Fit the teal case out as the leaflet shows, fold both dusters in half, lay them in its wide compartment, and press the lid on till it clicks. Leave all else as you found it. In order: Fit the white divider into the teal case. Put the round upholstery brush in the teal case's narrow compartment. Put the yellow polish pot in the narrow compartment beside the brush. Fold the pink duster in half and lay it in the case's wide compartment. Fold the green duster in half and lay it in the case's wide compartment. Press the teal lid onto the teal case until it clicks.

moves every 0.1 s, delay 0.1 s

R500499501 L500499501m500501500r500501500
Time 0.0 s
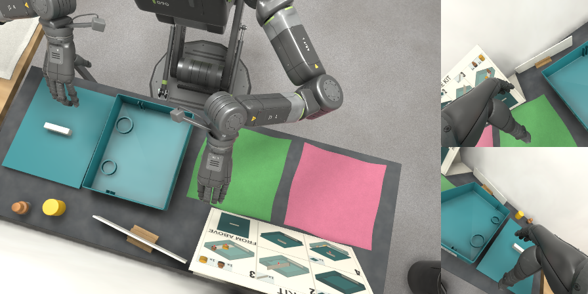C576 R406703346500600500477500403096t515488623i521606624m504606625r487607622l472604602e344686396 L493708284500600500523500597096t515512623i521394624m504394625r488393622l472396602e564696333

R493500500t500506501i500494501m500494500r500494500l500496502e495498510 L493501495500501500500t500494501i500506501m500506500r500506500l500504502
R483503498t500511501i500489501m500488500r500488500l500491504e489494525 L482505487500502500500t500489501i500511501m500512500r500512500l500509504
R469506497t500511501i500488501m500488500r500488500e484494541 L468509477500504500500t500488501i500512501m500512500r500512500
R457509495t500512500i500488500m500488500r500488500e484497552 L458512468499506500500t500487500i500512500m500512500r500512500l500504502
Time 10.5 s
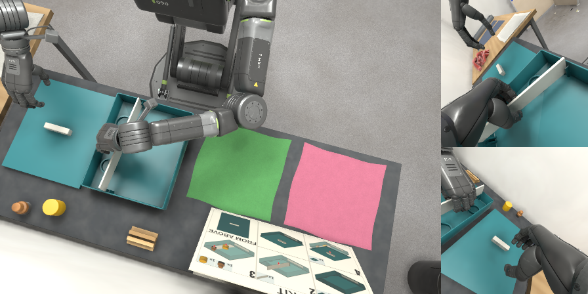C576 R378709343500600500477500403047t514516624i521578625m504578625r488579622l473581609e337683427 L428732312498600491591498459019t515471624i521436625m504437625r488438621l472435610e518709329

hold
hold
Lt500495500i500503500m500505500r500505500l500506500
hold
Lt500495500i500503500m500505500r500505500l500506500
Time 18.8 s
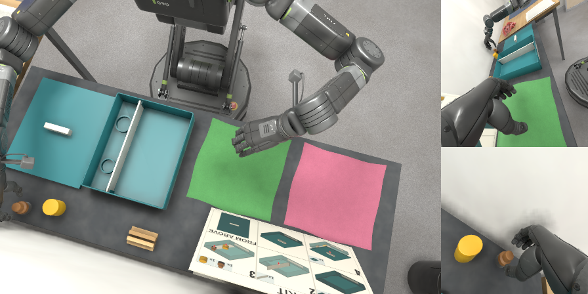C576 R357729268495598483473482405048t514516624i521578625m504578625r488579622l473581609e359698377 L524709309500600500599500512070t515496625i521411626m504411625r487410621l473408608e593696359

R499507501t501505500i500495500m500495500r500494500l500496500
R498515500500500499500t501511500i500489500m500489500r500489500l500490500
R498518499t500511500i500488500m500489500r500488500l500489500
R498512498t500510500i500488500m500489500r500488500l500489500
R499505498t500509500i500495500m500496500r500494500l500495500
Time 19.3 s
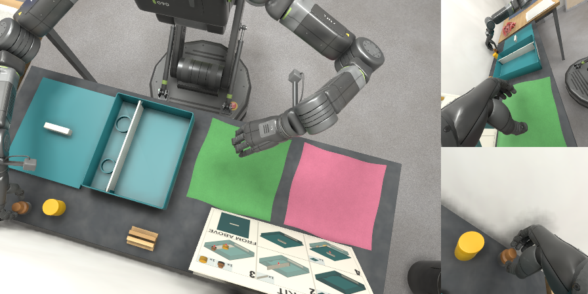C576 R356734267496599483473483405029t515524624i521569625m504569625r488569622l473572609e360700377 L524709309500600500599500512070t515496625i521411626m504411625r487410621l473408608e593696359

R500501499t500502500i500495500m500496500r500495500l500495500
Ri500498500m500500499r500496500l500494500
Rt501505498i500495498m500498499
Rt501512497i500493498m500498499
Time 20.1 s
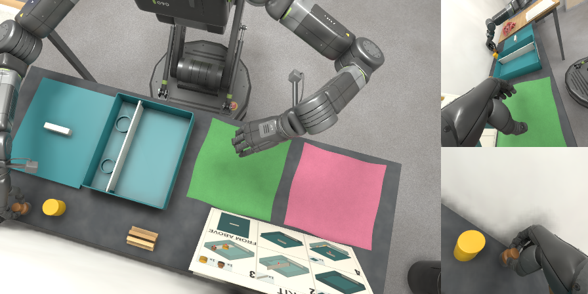C576 R356735267496599483473483405019t515529624i521563626m504564625r488558622l472560610e361700376 L524709309500600500599500512070t515496625i521411626m504411625r487410621l473408608e593696359

hold
hold
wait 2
R500485501
R500471501
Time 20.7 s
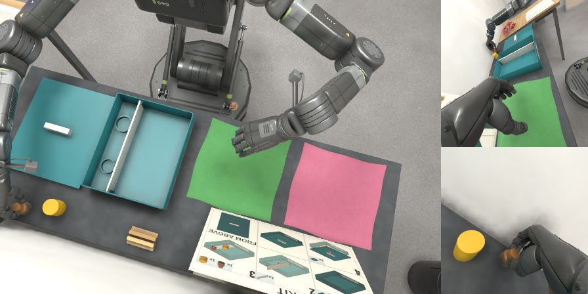C576 R356735267496599483473483405019t515529624i521562625m504563625r488558622l472559610e361700376 L524709309500600500599500512070t515496625i521411626m504411625r487410621l473408608e593696359

R500458501
R501456502500499500500e498478496
R506456504500498500500
R515462509499495501500
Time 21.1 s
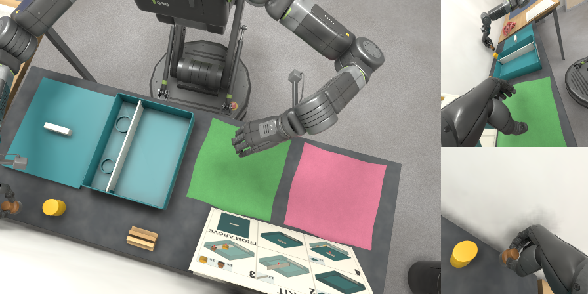C576 R356721267496598483473483405019t515529624i521562625m504563625r488558622l472559610e360694375 L524709309500600500599500512070t515496625i521411626m504411625r487410621l473408608e593696359

R530477518498490501500
R542491525498486502500
R549502529498483502500
R551505530497482502500t500510497
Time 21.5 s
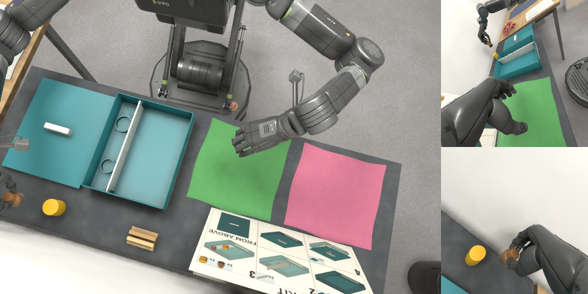C576 R367711272496598481485480403019t515529624i521562625m504563625r488558622l472559610e356692379 L524709309500600500599500512070t515496625i521411626m504411625r487410621l473408608e593696359

R552506530497482501500t500512497i500494498
R552505530497482501500i500493498m501496499e492507513
R552505529498482501500t501513497i499492498m501495499r500499500 Le501498500
R551505529498483502500
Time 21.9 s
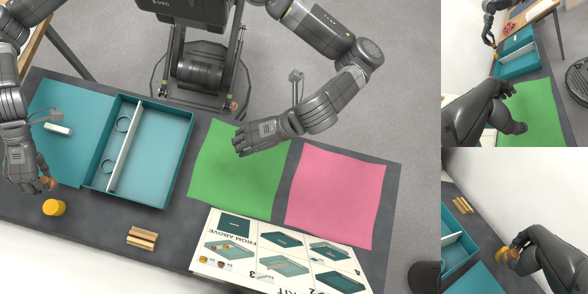C576 R388713284498597476510476403018t515530624i522562625m504564625r488558622l472559610e352697386 L524709309500600500599500512070t515496625i521411626m504411625r487410621l473408608e593696359

R550505529497483502500t501512497
R547505528497484501500t501510497i500493498
R537503522498487501500t501509497i500494498
R527502516499490500500t501510497
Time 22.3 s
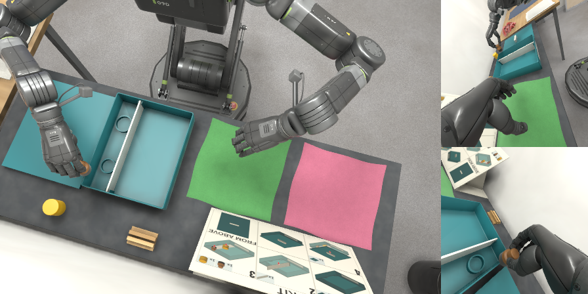C576 R408716295502596472532473409018t515529624i521562625m504564626r488557622l472559610e351699388 L524709309500600500599500512070t515496625i521411626m504411625r487410621l473408608e594695359

R514501509t500509498m500496498
R505500504500498500500i499495499
hold
Rt501509498
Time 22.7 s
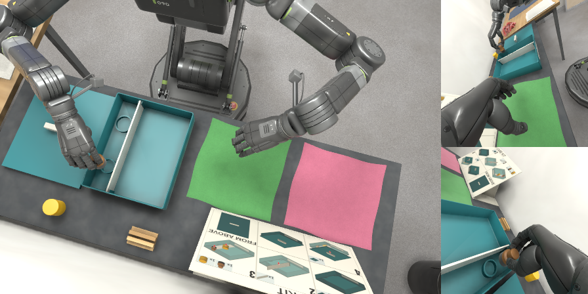C576 R416717299504596471541472413019t515529624i521561625m504563625r488557622l472559610e352701388 L524709309500600500599500512070t515496625i521411626m504411625r487410621l473408608e594695359

hold
R500500501501500500500
R501503501503500501500
R501506500504500502500
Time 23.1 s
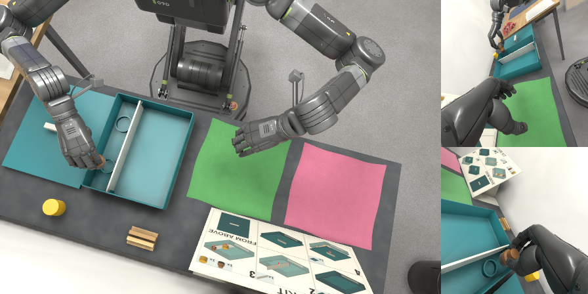C576 R416717299503596472541473413019t515529624i521561626m504563625r488557622l472559610e352700388 L524709309500600500599500512070t515496625i521411626m504411625r487410621l473408608e594695359

R501508500
R500514501
R499522502
R499525502
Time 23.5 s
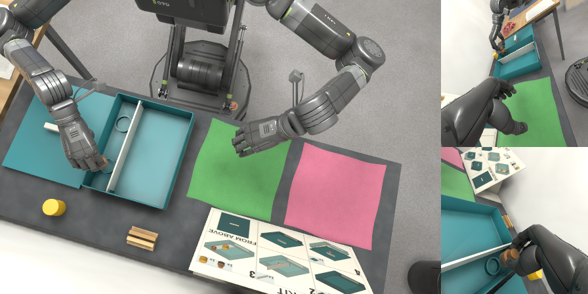C576 R416721299502597475541477412019t515529624i521561626m504563625r488557622l472559610e353701387 L524709309500600500599500512070t515496625i521411626m504411625r487410621l473408608e594695359

R499523501
R500516500
R500509501
R500504503
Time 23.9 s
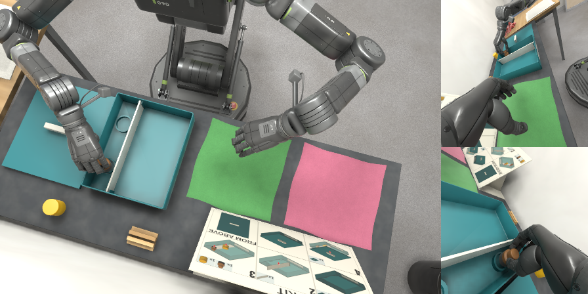C576 R416730299502597475541477412019t515529624i521561626m504563625r488557622l472559610e353706389 L524709309500600500599500512070t515496625i521411626m504411625r487410621l473408608e594695359

R501501506
R500501505503500499500
R499501499509500497500
R498503495511500497500
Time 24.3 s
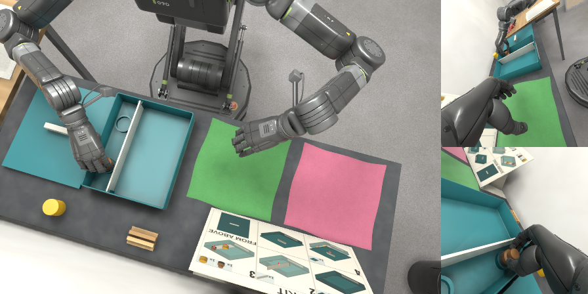C576 R416732300502597476541478412019t515529624i521561626m504563625r488557622l472559610e353706389 L524709309500600500599500512070t515496625i521411626m504411625r487410621l473408608e594695359

R498506495509500498500e504495491
R499506498e502497496
hold
hold
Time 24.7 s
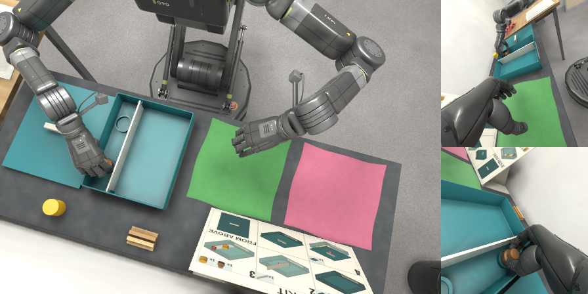C576 R416734298505599488541487410019t515529624i521561626m504563625r488557622l472559610e355704386 L524709309500600500599500512070t515496625i521411626m504411625r487410621l473408608e594695359

hold
hold
hold
hold
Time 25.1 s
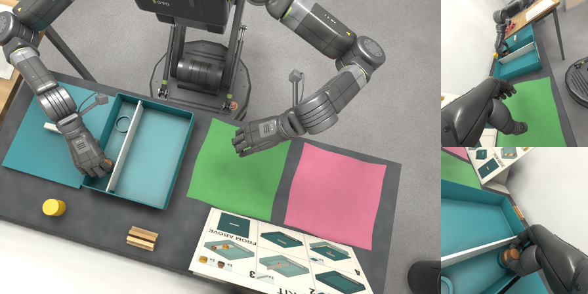C576 R416734298505599488541487410019t515529624i521561626m504563625r488557622l472559610e355704386 L524709309500600500599500512070t515496625i521411626m504411625r487410621l473408608e594695360

Rt500505499i500498499m500498500
Rt499500500i500499500m500499500
R500499501t500499500i500501500m500501500r500501500l500501500
Rt500498500i500502500m500502500r500502500l500502500
Rt500498500i500503500m500502500r500503500l500503500
R499496501t500497500i500503500m500503500r500504500l500504500
R499483501t500492500i500510500m500508500r500512500l500511500
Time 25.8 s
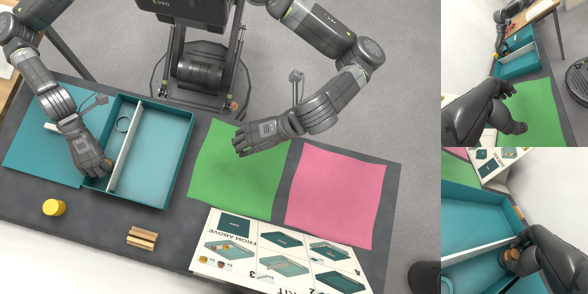C576 R416734298505599488541487410024t515526624i521564626m504566626r488559622l472562610e355704386 L524709309500600500599500512070t515496625i521411626m504411625r487410621l473408608e594695359

R498468500500501500500t500493500i500510500m500508500l500513500
R492461494501505500500r500510500l500512500
R484464486502510500500r500507500
R469478472504519500500
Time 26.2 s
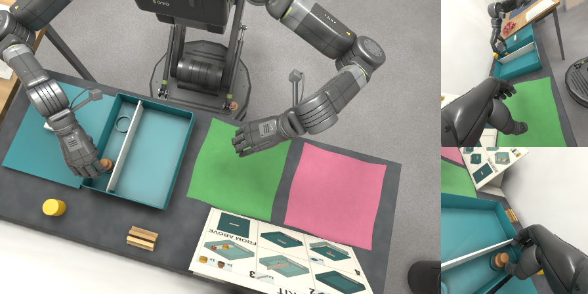C576 R414723297505599489536488408040t515519624i521574626m504574626r488571622l472576610e355700384 L524709309500600500599500512070t515496625i521411626m504411625r487410621l473408608e594695360

R457494461505527500500
R450503455506531500500
R450506454505532501500
R452510457505529501500e523488474
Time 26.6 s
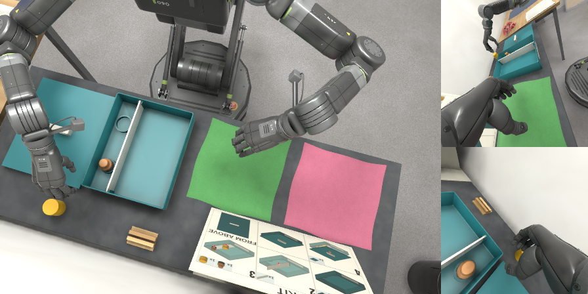C576 R397720281502600495501495400041t515519624i521575626m504574626r488575622l472577610e359696376 L524709309500600500599500512070t515496625i521411626m504411625r487410621l473408608e594695360

R457515462504524501500
R467518472502515501500
R480519483
R490513493
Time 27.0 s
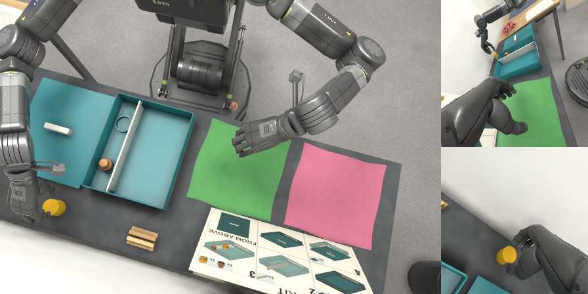C576 R382726268501600501473501404041t515519624i521575626m504574626r488575622l472577610e368692367 L524709309500600500599500512070t515496625i521411626m504411625r487410621l473408608e594695360

R496505499499500501500
hold
hold
hold
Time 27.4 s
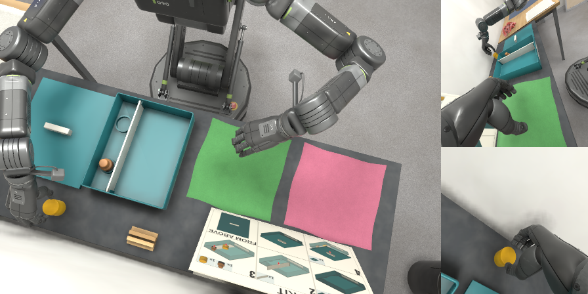C576 R380729266500600500473500404041t515519624i521575626m504574626r488575622l472577610e369693366 L524709309500600500599500512070t515496625i521411626m504411625r487410621l473408608e594695360

R499509500t500501500i500498500m500499500r500496500l500496500
R499517499t501506499i500496499m500498499
R500518500t500502501m500497500r500498500l500500499
R500513501t500503500m500499500r500496500l500496500
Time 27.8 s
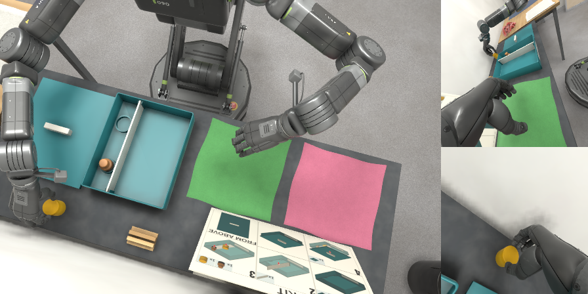C576 R380733266500600500473500404038t514519624i521572625m504573625r488571622l472574610e370695366 L524709309500600500599500512070t515496625i521411626m504411625r487410621l473408608e594695360

R499512501t502509499i500497500m500499500r500496500
Rt502511498i500495499l500495500
Rt501512498m500497499
Rt501513498i499494499
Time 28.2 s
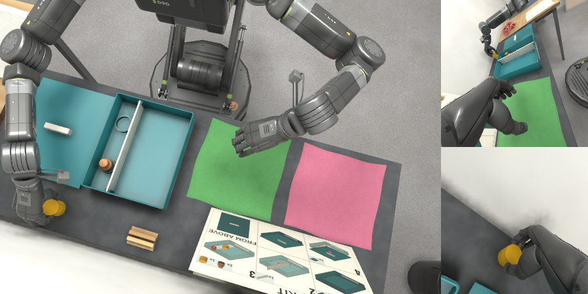C576 R380735266500600500473500404040t515518624i521573625m504573625r488568622l472570609e370696366 L524709309500600500599500512070t515496625i521411626m504411625r487410621l473408608e594695360

Rt501514498
R499501501
Rt501516497i500492499m501496499
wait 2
R499487501
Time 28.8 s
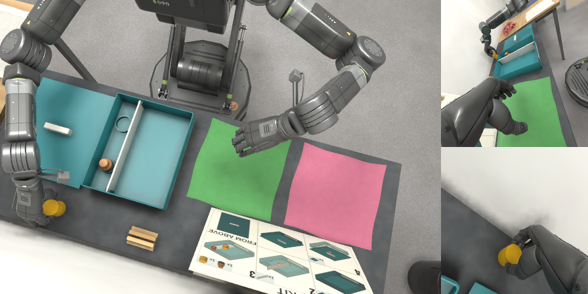C576 R380736266500600500473500404039t515519624i521573625m504573625r488568622l472569609e370696366 L524709309500600500599500512070t515496625i521411626m504411625r487410621l473408608e594695360

R499472501
R499458501
R500454503
R504454508e496478499
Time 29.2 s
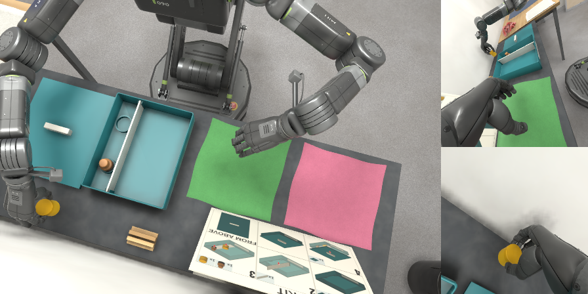C576 R380725266500600500473500404039t515519624i522573626m504574625r488567622l472569609e370693366 L524709309500600500599500512070t515496625i521411626m504411625r487410621l473408608e594695360

R509459514499498500500
R518475528498494501500
R527491541498490501500
R532501550498489501500
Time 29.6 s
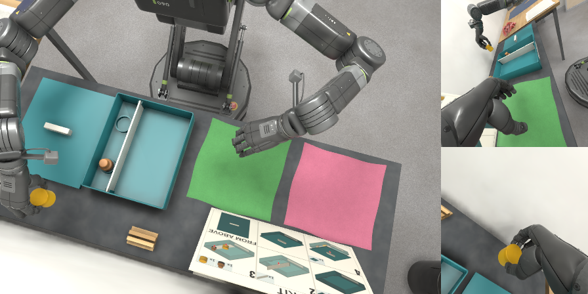C576 R386712273499600498478498402039t515520624i522573626m504574625r488567622l472569609e366687368 L524709309500600500599500512070t515496625i521411626m504411625r487410621l473408608e594695360

R533503551498489501500e477511526
R534504552498489501500e480508524
R534505551498488501500
R534504551498488501500
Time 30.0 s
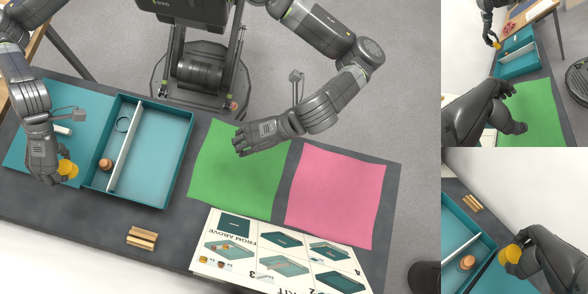C576 R399713293497600494493494400039t515520624i522573626m504574625r488567622l472569609e356691378 L524709309500600500599500512070t515496625i521411626m504411625r487410621l473408608e594695360

R534504551498489501500
R534504550498489501500
R534504550498489501500
R533504549499489501500e496502508
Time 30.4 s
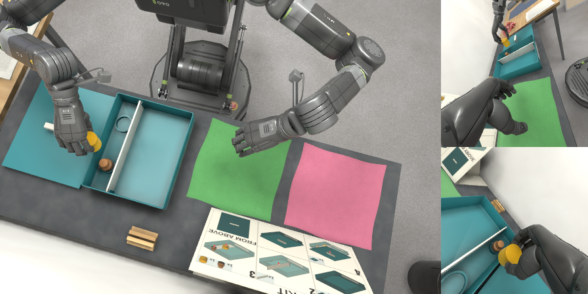C576 R413715313496599489509490401039t515520624i522573626m504574625r488567622l472569609e351695386 L524709309500600500599500512070t515496625i521411626m504411625r487410621l473408608e594695359

R532504547499489501500e498501505
R526503538499491501500e499501502
R518503528499494501500
R509501515
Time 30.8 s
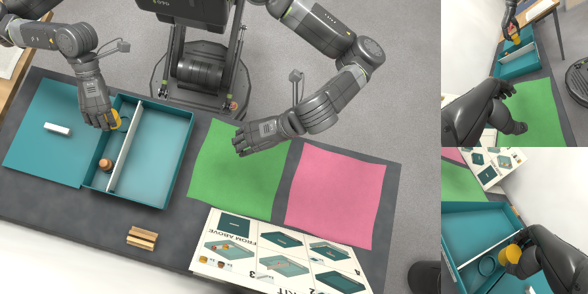C576 R424716330496599486522488403039t515520624i522573626m504574625r488567622l472569609e350696388 L524709309500600500599500512070t515496625i521411626m504411625r487410621l473408608e594695360

R503500506
hold
hold
R499502502499499498500
R498506502498499497500
